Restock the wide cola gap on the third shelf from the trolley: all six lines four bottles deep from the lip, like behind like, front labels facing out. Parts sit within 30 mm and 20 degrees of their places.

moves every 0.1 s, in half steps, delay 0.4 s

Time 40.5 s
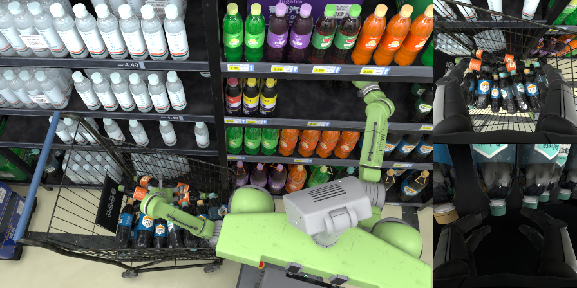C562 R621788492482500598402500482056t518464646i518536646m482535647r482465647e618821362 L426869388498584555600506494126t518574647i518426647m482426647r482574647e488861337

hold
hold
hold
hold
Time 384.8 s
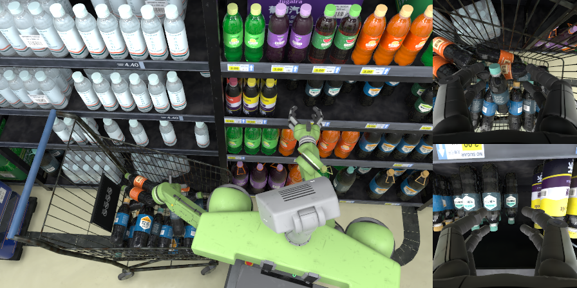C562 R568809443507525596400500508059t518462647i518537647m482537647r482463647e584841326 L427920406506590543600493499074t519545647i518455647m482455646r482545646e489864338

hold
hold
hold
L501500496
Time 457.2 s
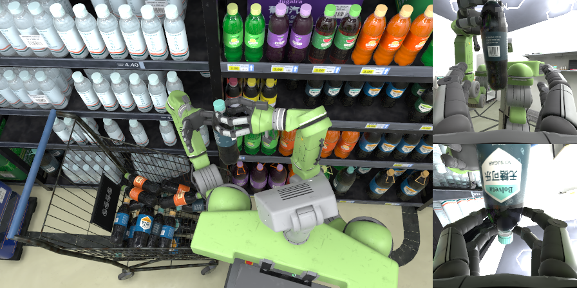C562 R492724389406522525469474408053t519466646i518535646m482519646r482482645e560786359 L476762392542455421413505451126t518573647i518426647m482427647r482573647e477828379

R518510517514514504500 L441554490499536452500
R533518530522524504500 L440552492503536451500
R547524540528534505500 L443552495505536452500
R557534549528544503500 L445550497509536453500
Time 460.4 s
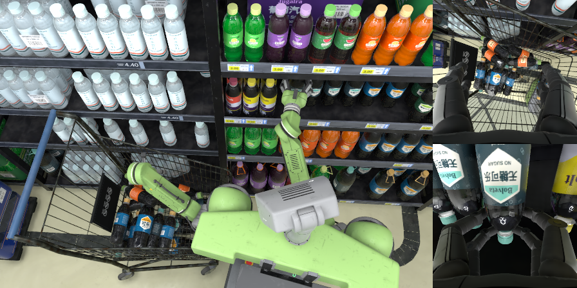C562 R564797478525501597403500525053t518466646i518535645m482519646r482482645e571843359 L409863399492593536600507505126t518573647i518426647m482427647r482573647e474841346

Re501500502 L504502495502502499500
hold
L502500501
R502506501
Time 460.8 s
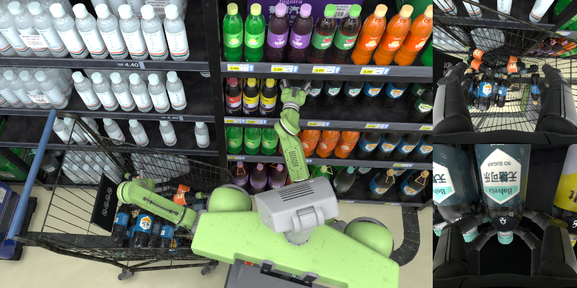C562 R564801482525501597403499525053t518466646i518535645m482519646r482481646e571843361 L410869396508587549600494493126t518573647i518426647m482427647r482573647e473842342

hold
hold
hold
L502496501
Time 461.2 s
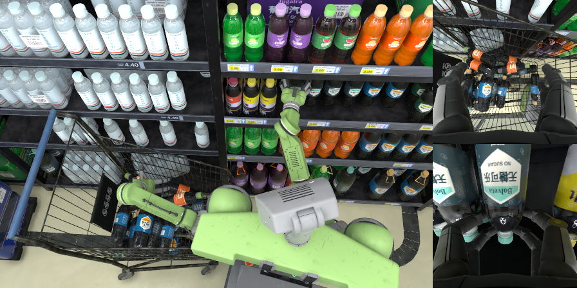C562 R564801482525501597403499525053t518466646i518535645m482519646r482481646e571843361 L410870396508586550600494493126t518573647i518426647m482427647r482573647e473843342

hold
hold
R502498499500500500500i501451475m501458476r501540478
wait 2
R501498496
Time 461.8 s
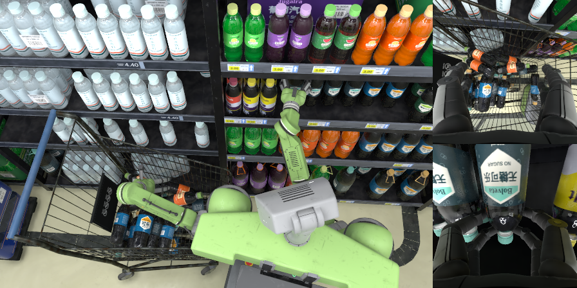C562 R564801482525501597403499525053t518466646i518535645m482519646r482481646e571843361 L410869396508586550600494493126t518573647i518426647m482427647r482573647e473843342

hold
R501496496
hold
hold
hold
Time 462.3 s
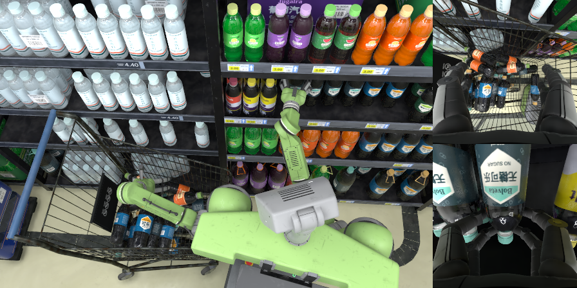C562 R564801482525501597403499525053t518466646i518535645m482519646r482481646e571843361 L410869396508586550600494493126t518573647i518426647m482427647r482573647e473843342

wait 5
R501498496t500521494i500469490m500475489r500524490 L506512500502510501500t500496500i500505500m500504500r500496500
Rt500502500i500497500m500497500r500503500 L512530501503520503500t500490500i500510500m500510500r500490500
Rt500499500i500501500m500501500r500499500 L518552503504532507500t500489499i500510499m500511499r500489499
Rt500499500m500501500r500499500 L524570504506540510500t500491499i500510499m500510499r500490499
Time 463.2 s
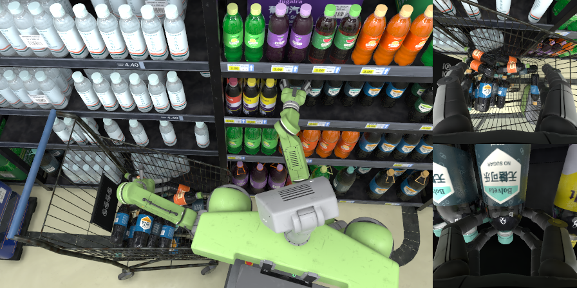C562 R564801482525501597403499525053t518466646i518535645m482519646r482482646e571843361 L410869396508586550600494493126t518573647i518426647m482427647r482573647e473843342

Rt500499500i500501500m500501499r500499499 L529586506509548513500t500494500i500510500m500511500r500489500
Rt500499500i500501500r500499500 L534596505510552515500t500495500i500512500m500512500r500488500
Rt500495500i500504500m500509500r500491500 L536598506510554517500t500495500i500512500m500512500r500489500
R504500495t500494501i500505501m500516500r500482500 L536598506509554519500t500494500i500504500m500505500r500495500
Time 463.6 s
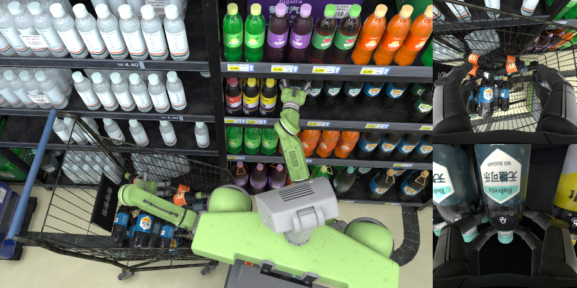C562 R564800482525501597403499525059t518463646i518538646m482522647r482479647e571843361 L413877397514586550597498476108t518562647i518438647m482438647r482562647e474845342

R499500481t500493501i500503501m500514500r500485500 L536598506511554520500t500493500i500504500m500504500r500496500
R495500464i500500501m500508500r500492500 L541598503511554520500t500499500i500502500r500498500
R496496447i500497500 L543598501513552522500t500494501i500517499m500517499r500483499
R505490435i500496500 L545598502514550525500t500499500i500501500m500501500r500499500
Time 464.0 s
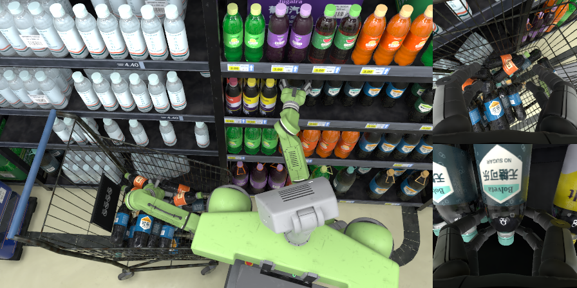C562 R564800482525501597403499525066t518460646i518541646m482530646r482471646e571843361 L421900399525584548578512438086t518553647i518451647m482452647r482548647e477856341

R520490418t500502500i500496500 L543594501515546523500t500497500i500502500m500501500r500499500
R534496406t500504500 L539580500513540520500t500498499i500493500m500493500r500507500
R543498396498500499500t500506500 L529560500508530517500i500496500
R552500394498498499500t500505500 L521542499505522512500t500499500
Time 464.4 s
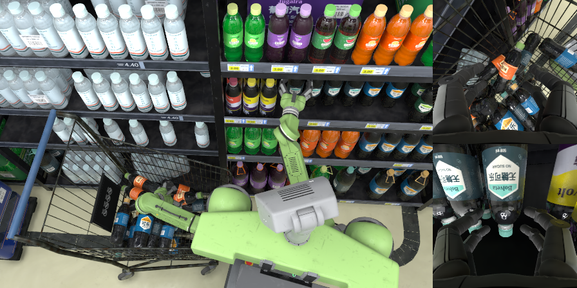C562 R563800472525501597403499525069t518455647i518540647m482537646r482463646e571847355 L430922400530584545546528416071t518548647i518461647m482461646r482539646e481863340

R577510415492486500500 L511520499504512507500r500502500
R599520442483472502500 L506506500
R612526462479462501500
R612528470479460501500
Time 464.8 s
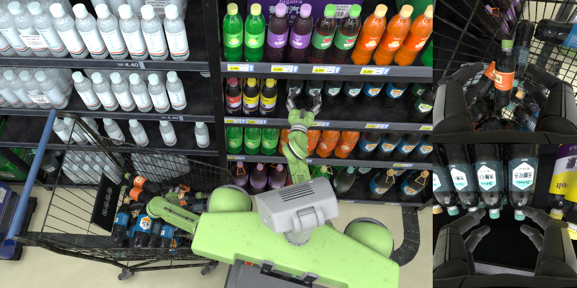C562 R571800452523501597403500523061t518461647i518538647m482537646r482463646e577855342 L436936401531585543522538410075t518546646i518454647m482455646r482545646e484866340

R600524475481460501500
R587520478484464500500e559486510
R565514482487472501500e548488515 L499500498
R545510487492482500500e536490514
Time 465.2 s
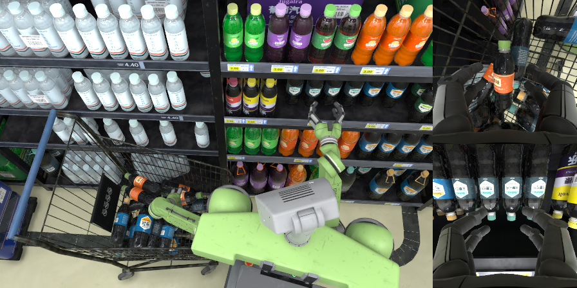C562 R593805443500515599400501500060t518462647i518538647m482538646r482463646e592856333 L437937401530585543520539410076t518546647i518454647m482455646r482546647e485866340

R525506492494490500500
L501498498
R501498496
hold
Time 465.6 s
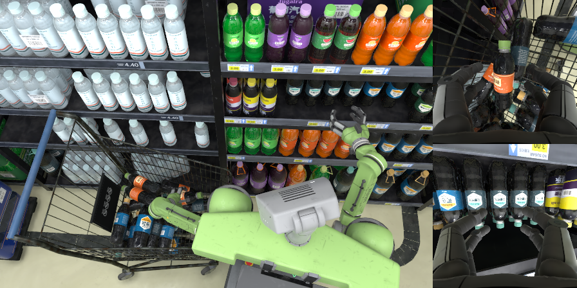C562 R607809439480524595402500479060t518462647i518538647m482538646r482463646e602854335 L437937401530585543520539410076t518546647i518454647m482455646r482546647e485866340

hold
hold
hold
hold
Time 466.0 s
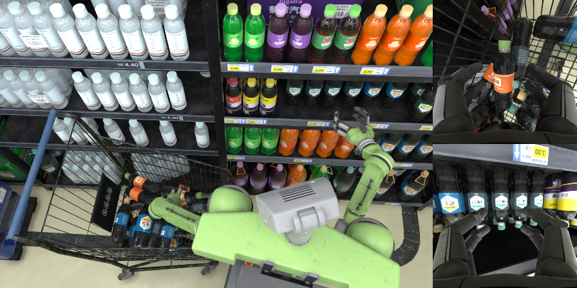C562 R608810439478525594403500477060t518462647i518538647m482538646r482463646e603854335 L437937401530585543520539410076t518546647i518454647m482455646r482546647e485866340

hold
hold
hold
hold
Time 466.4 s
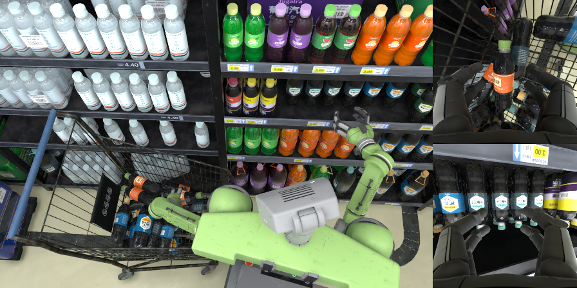C562 R608810439478525594403500478060t518462647i518538647m482538646r482463646e603854335 L437937401530585543520539410076t518546647i518454647m482455646r482546647e485866340

hold
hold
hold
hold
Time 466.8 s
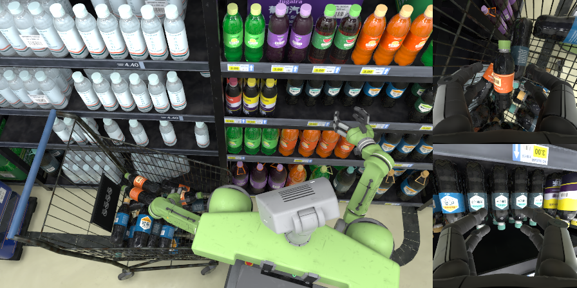C562 R608810439478525594403500478060t518462647i518538647m482538646r482463646e603854335 L437937401530585543520539410076t518546647i518454647m482455646r482546647e485866340

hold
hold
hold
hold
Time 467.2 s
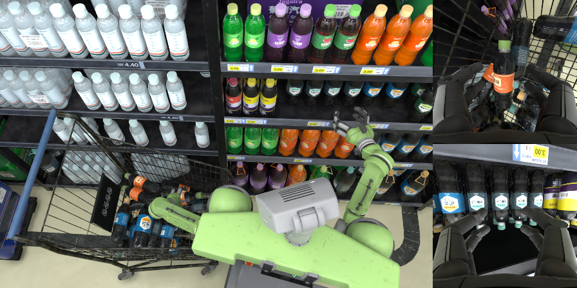C562 R608810439478525594403500478060t518462647i518538647m482538646r482463646e603854335 L437937401530585543520539410076t518546647i518454647m482455646r482546647e485866340

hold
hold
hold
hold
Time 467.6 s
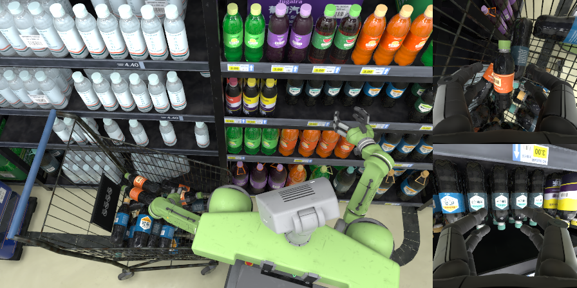C562 R608810439478525594403500478060t518462647i518538647m482538646r482463646e603854335 L437937401530585543520539410076t518546647i518454647m482455646r482546647e485866340

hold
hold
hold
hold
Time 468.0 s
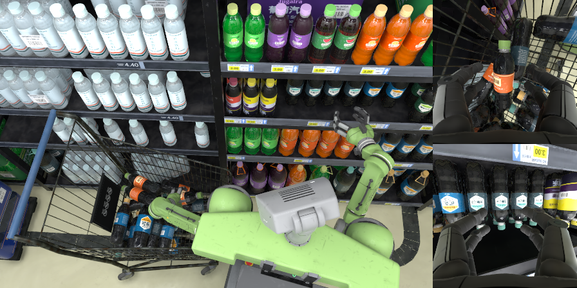C562 R608810439478525594403500478060t518462647i518538647m482538646r482463646e603854335 L437937401530585543520539410076t518546647i518454647m482455646r482546647e485866340

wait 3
L487512503498496508500
L471530509495494517500
L457546513495490526500
L452556516494486529500
L464558517496488524500
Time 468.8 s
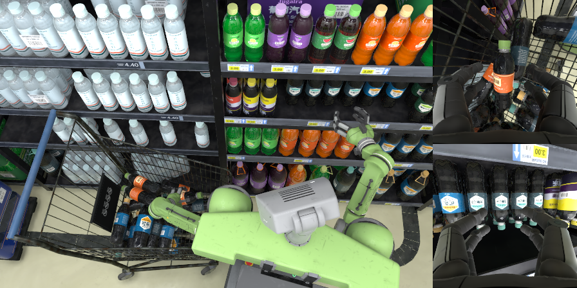C562 R608810439478525594403500478060t518462647i518538647m482538646r482463646e603854335 L436937401530585543520539410076t518546647i518454647m482455646r482546647e485867340

L480556519496494515500
L495548519
L502540517
L503534513
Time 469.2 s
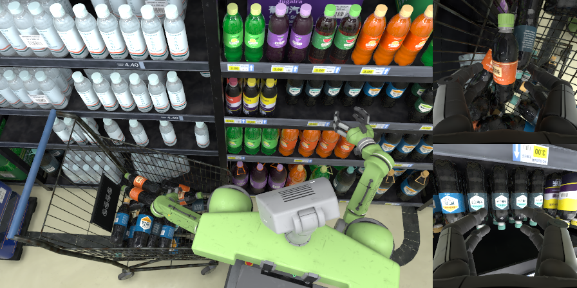C562 R608810439478525594403500478060t518462647i518538647m482538646r482463646e603854335 L428946403514590542520539410076t518546647i518454647m482455646r482546647e484868341

L504528509
L503514505
hold
L502500501m500497501
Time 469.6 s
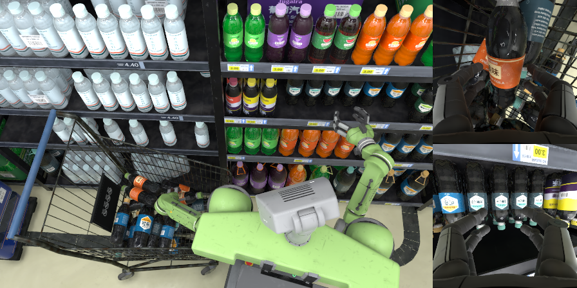C562 R608810439478525594403500478060t518462647i518538647m482538646r482463646e603854335 L426958408507591540520538410076t518546647i518454647m482455646r482546647e479868345

hold
L502502501500500500500t500497500i500502500m500503501r500497500
L501504502t500492500i500508500m500508500r500491500
L501506502500500500500t500488500i500512500m500512500r500488500
